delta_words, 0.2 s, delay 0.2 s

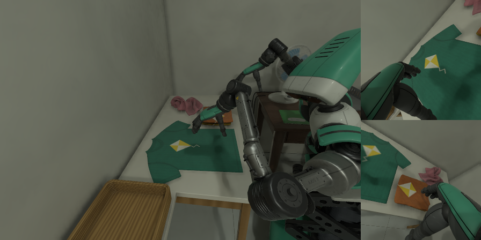R 326 330 889, 0 100 0, -89 0 47, 96, tips 15 -12 123, 21 106 124, 4 106 125, -13 107 122, -28 104 102. L 90 406 624, 0 100 0, 89 0 -46, 96, tips 15 12 123, 21 -106 124, 4 -106 125, -13 -107 122, -28 -104 102. Base. Camera 553, -4 48 88, 100 9 0

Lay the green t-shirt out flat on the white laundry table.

R near 1 tipaway 0 L near 1 tipaway 0 B499499588
